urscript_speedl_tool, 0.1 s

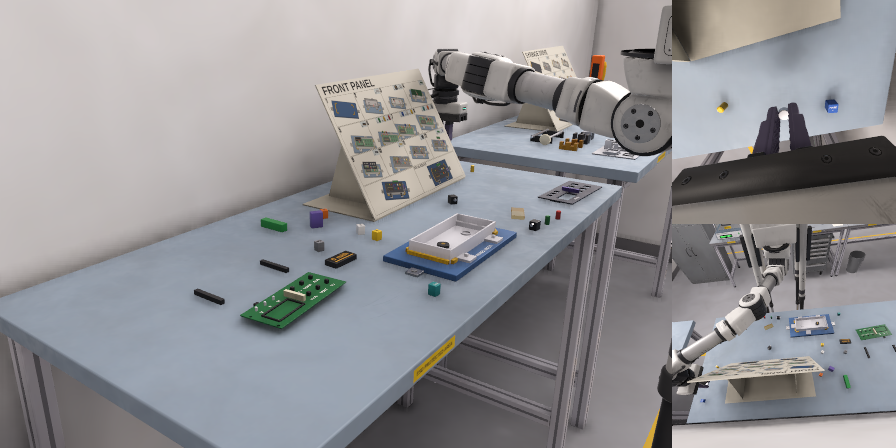R 291 361 1643, 1 100 -2, -79 2 61, 12. Base. Camera 416, 0 34 94, 100 0 0

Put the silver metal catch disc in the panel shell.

speedl(in_tool([0.051, -0.229, -0.014, 0.00, 0.00, 0.00]), a=5)
rq_move(255)
set_base([0.000, 0.000, 0.00])
